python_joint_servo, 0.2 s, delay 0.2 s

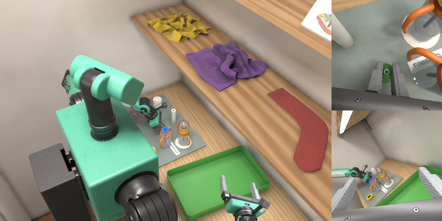R joints -7 12 21 135 -91 78 -25, 431 -205 380, 49 87 -11, 80 -49 -35, 110. L joints 4 69 -42 101 -119 29 -4, 482 425 45, 45 -27 -85, -51 -86 0, 14. Torso joints 805. Base. Camera -87 -629 1339, 35 63 -69, 87 -49 -1
right.servo_j([-0.129, 0.210, 0.369, 2.357, -1.585, 1.363, -0.445])
right.gripper.move(0.110)
left.servo_j([0.075, 1.200, -0.725, 1.768, -2.082, 0.512, -0.078])
left.gripper.move(0.014)
torso.move(0.805)
base.move(0.000, 0.000, 0.000)

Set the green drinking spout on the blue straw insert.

left.servo_j([0.062, 1.314, -0.665, 1.916, -2.089, 0.565, 0.045])
left.gripper.move(0.012)
